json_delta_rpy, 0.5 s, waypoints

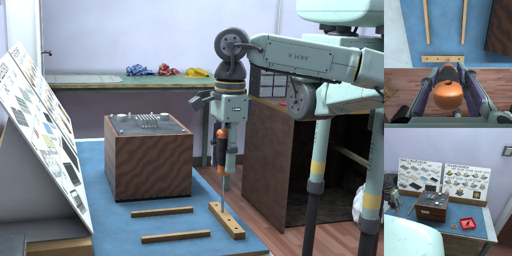R 551 231 144, 0 0 -100, 4 -100 0, 39. Base. Camera 868 1120 441, -25 -94 -24, -97 25 4

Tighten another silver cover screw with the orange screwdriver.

{"arm": {"position": {"x": 0.0, "y": -0.1, "z": -0.1}, "grip": 0.00}, "base": {"forward": -0.1, "left": 0.1, "turn_left": 0.0}}
